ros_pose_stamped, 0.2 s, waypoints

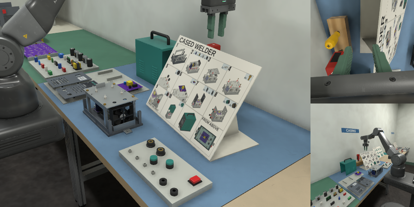R 688 -225 1103, 1 1 -100, -100 2 -1, 36. Base. Camera -54 -946 1339, 51 74 -44, 82 -57 0
pose: {position: {x: 0.6878, y: -0.2252, z: 1.1026}, orientation: {x: -0.701, y: 0.713, z: -0.001, w: 0.006}}
gripper: {position: 0.0356}
base: {forward: 0.0000, left: 0.0000, turn_left: 0.000}

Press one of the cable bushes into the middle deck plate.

pose: {position: {x: 0.6512, y: -0.2607, z: 1.1126}, orientation: {x: -0.698, y: 0.716, z: 0.002, w: 0.000}}
base: {forward: 0.0000, left: -0.0003, turn_left: 0.000}
